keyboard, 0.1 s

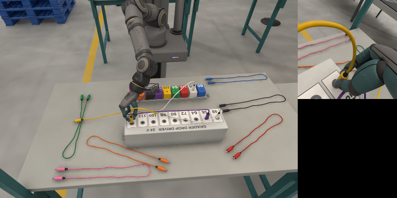R -79 617 488, 13 95 -28, -91 0 -41, 2, tips 13 28 104, 15 49 105, 6 38 53. Base. Camera 748, -1 72 69, 100 1 0

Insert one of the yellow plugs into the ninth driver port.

> f1 w1 x2
